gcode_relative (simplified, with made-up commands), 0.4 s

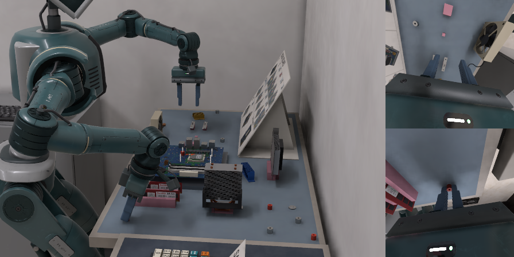R 188 -393 18, -33 10 -94, -29 -96 0, 12. L 453 189 124, 1 1 -100, -96 28 0, 48. Base. Camera 101 -1721 708, 18 93 -33, 98 -19 0

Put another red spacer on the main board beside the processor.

T1 G91 G1 X2.1 Y3.6 Z11.7 A0.0 B0.0 C0.0 S0.1
